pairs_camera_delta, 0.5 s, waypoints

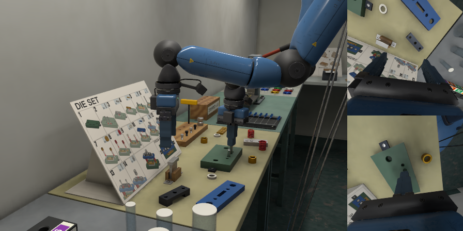R 201 91 1191, -1 97 25, 83 15 -53, 0. L -14 58 938, 0 97 25, -12 24 -96, 94. Base. Camera 450, 0 -97 -25

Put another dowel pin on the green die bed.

R: position x=+4 y=+23 z=+9 rotation rx=+0.2 ry=+0.2 rz=-0.7 grip=+1 | L: position x=-2 y=+1 z=+0 rotation rx=+0.0 ry=+0.0 rz=-0.1 | base forward=+0 left=+0 turn_left=+0.0
